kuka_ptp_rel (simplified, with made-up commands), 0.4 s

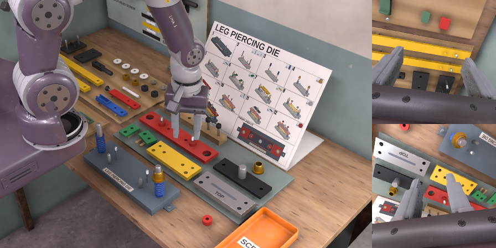R joints 17 7 44 106 0 23 -54, 348 -277 201, 0 0 -100, -59 81 0, 40. L joints 43 45 19 79 0 37 -43, 398 504 162, 0 0 -100, 0 100 0, 94. Torso joints 814. Base. Camera -303 -929 934, 56 56 -61, 71 -71 0

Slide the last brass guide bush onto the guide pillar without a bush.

R: PTP_REL {A1 1.14, A2 19.03, A3 -4.92, A4 -19.83, A5 -0.30, A6 5.98, A7 1.31}
L: PTP_REL {A1 0.10, A2 -0.14, A3 0.07, A4 0.16, A5 0.06, A6 -0.11, A7 -0.14}
